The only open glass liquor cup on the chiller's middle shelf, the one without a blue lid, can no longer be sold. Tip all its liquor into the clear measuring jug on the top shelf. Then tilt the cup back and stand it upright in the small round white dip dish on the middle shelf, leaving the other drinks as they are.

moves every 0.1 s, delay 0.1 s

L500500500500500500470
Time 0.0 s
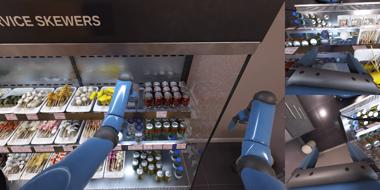C541 R635660361500600500402500519094e595624295 L481658401500600500402500519094e466623326

L500500498501500500500
L500500494502501499500
L501502488505503497500
L500505482508504496500
L499510476510506495500
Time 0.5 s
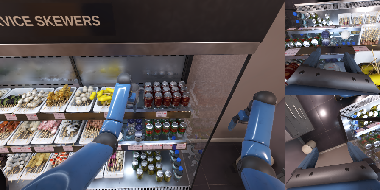C541 R635661361500600500402500519094e595623295 L481659397503600506403502522066e465628322

L499514473512507494500
L498520474513507493500
L497525478514507492500
L496529483514508493500
L495531488514508493500
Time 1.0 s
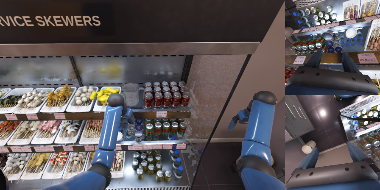C541 R635661361500600500402500519094e596623295 L480671384519593530408507538064e458651295

L495532493514507493500
L494533498514507493500
L493533504514507493500
L493532508514507493500
L493531512514508493500
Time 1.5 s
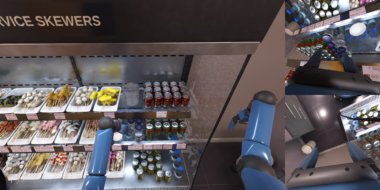C541 R635661361500600500402500519094e595623295 L477688383535581548414507551064e453657278

L493530516514508492500
L493528520514507492500
L493526523514507493500
L494522523513507494500
L495517521511506495500
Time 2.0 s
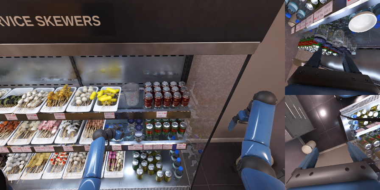C541 R635661361500600500402500519094e595623295 L473704394554558561424503565064e449657280

L496511517508504496500
R500499499 L497506511505503497500
R500499499 L499503506503502499500
hold
hold
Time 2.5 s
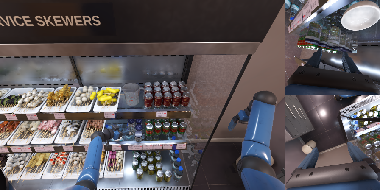C541 R635661361500600500402500519094e596624295 L472708400559550563427500569064e447654287

hold
hold
R500501500 L500501500
R500506500e500506500 L500506500e500506499
R500513500e500515500 L500513500e500515499
R500520500e500521500 L500520499e500521499
